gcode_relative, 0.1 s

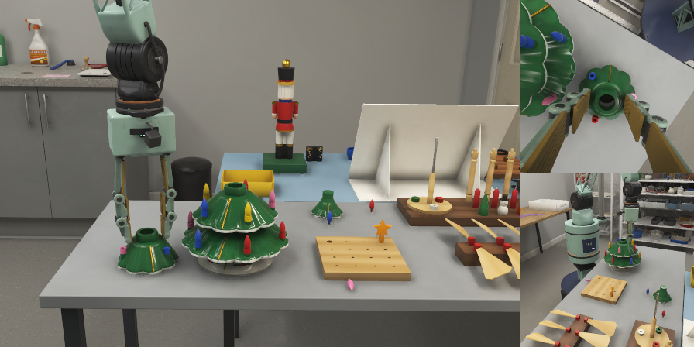R 545 92 78, -1 0 -100, -83 55 1, 63. Base. Camera -134 -677 513, 78 55 -30, 58 -81 1

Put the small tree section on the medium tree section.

G91 G1 X0.0 Y0.0 Z0.0 A-0.1 B-0.1 C0.0 S63.4
